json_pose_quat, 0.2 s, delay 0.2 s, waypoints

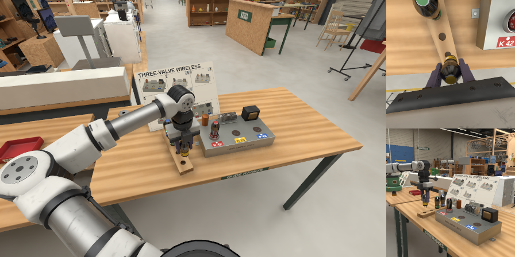R 667 87 114, 3 0 -100, 48 -88 2, 39. Base. Head 6 42. Camera 253 9 590, 74 8 -67, 11 -99 0
{"arm": {"position": [0.667, 0.087, 0.114], "rotation": [0.006, 0.969, 0.246, 0.013], "gripper": 0.039}, "base": [0.000, 0.000, 0.000], "head": [0.105, 0.732]}

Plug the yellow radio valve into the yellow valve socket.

{"arm": {"position": [0.708, 0.002, 0.161], "rotation": [0.072, 0.836, 0.537, 0.093], "gripper": 0.029}}
